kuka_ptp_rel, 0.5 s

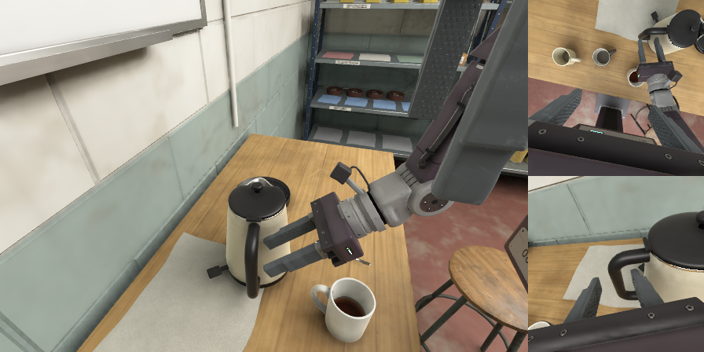R joints -17 39 127 -3 -43 4, 551 -25 172, 79 29 -54, 31 -95 -5, 50. L joints -20 25 40 0 115 20, 402 63 469, 0 0 -100, 0 -100 0, 110. Torso joints 760. Camera 469 269 555, 26 -78 -57, -95 -31 -1

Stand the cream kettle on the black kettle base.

R: PTP_REL {A1 -0.35, A2 9.24, A3 -12.92, A4 0.24, A5 3.63, A6 0.12}
L: PTP_REL {A1 -0.08, A2 -0.41, A3 0.51, A4 -0.03, A5 -0.15, A6 0.07}
